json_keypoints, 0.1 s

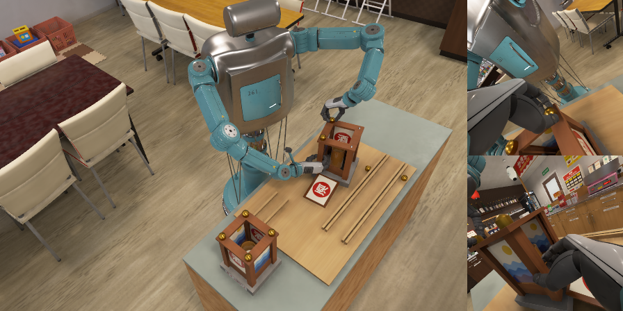R 433 121 932, -56 75 -34, 80 60 -1, 18, tips 16 29 124, 22 62 125, 4 64 125. L 358 224 1054, 0 0 -100, 80 60 0, 14, tips 23 -33 124, 24 -63 125, 4 -61 124. Base. Camera 1279 -565 2101, -65 22 -73, 42 90 -10
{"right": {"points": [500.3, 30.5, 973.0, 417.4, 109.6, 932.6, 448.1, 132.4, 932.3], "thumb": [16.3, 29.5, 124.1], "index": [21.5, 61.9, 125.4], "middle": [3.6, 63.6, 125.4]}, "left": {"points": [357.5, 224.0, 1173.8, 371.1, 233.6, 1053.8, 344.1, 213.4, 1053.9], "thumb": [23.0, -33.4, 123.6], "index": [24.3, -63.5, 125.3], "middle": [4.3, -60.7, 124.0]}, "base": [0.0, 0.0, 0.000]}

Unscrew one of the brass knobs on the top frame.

{"right": {"points": [500.4, 30.3, 973.0, 423.4, 113.8, 932.5, 442.1, 127.6, 932.3], "thumb": [19.0, 50.2, 117.1], "index": [20.0, 48.1, 120.2], "middle": [3.8, 57.4, 122.9]}, "left": {"points": [357.4, 224.2, 1174.1, 365.8, 230.0, 1054.1, 349.6, 217.9, 1054.1], "thumb": [22.0, -43.3, 120.6], "index": [22.6, -57.3, 123.2], "middle": [5.3, -56.7, 121.9]}, "base": [0.1, -0.1, 0.000]}
